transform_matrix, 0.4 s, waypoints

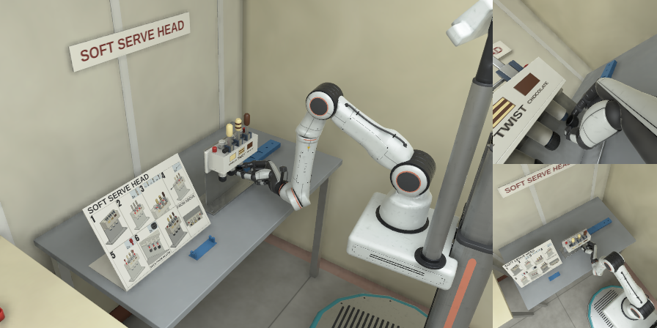R 719 -66 108, 96 26 -10, 26 -96 0, 13, tips 21 42 176, 22 89 178, 10 64 89, -14 60 80, -31 60 72. Base. Camera -67 1296 1128, 41 -74 -53, -87 -50 1
matrix: 0.101 0.263 0.959 0.719 0.029 -0.965 0.262 -0.066 0.994 0.001 -0.105 0.108; gripper: 0.013; thumb: 0.021 0.042 0.176; index: 0.022 0.089 0.178; middle: 0.010 0.064 0.089; ring: -0.014 0.060 0.080; little: -0.031 0.060 0.072
base: 0.000 0.000 0.000

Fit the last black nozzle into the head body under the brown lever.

matrix: 0.103 0.263 0.959 0.719 0.029 -0.965 0.262 -0.066 0.994 0.001 -0.106 0.124; gripper: 0.000; thumb: 0.023 0.061 0.171; index: 0.024 0.073 0.173; ring: -0.015 0.060 0.079; little: -0.030 0.059 0.072
